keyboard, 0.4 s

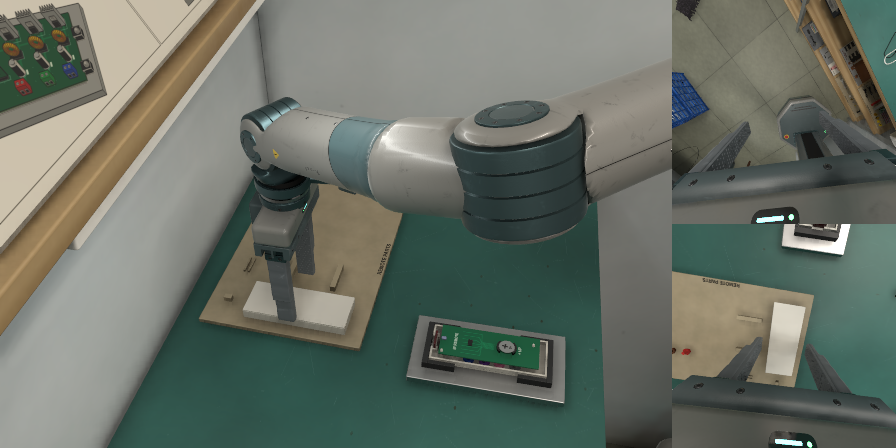R -88 727 708, 1 100 0, -26 1 -97, 80. L 592 461 161, 0 100 0, -76 0 65, 128. Base. Camera 785, -3 65 76, 100 5 0

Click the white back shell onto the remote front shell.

R> d1 f19 x17
